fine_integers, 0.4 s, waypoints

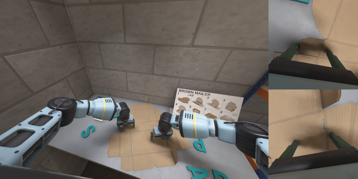R 423 -133 15, 1 0 -100, 22 -98 0, 109. L 479 113 16, 1 -6 -100, 22 -97 6, 98. Base. Camera 92 11 660, 81 9 -58, 11 -99 0
42281,-13329,1473,-31213,-3482,-83,10937,47928,11343,1566,30606,3435,64,9830,0,0,0

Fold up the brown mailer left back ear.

42199,-13298,182,-31178,-3502,-46,10920,48261,10542,2070,30074,3280,52,9711,5,-11,-4
